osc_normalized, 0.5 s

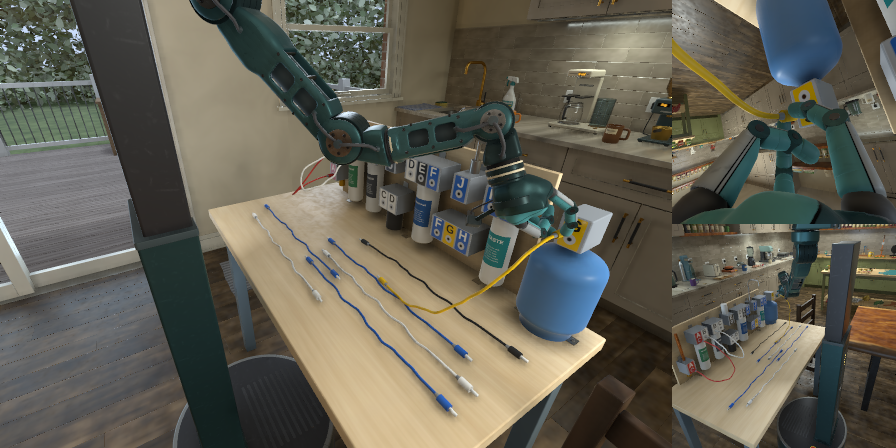R 495 -494 277, 66 -39 -65, 75 32 57, 22, tips 0 29 107, 13 7 152, -12 7 152. Base. Camera -134 -735 579, 47 75 -46, 85 -53 0

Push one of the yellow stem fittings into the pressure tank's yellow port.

[0.059, -0.004, -0.132, 0.008, 0.025, 0.063, 0.91, 0.000, 0.000, 0.000, 0.000, 0.000, 0.000, 0.000, 0.000, 0.000, 0.000, 0.000, 0.000]
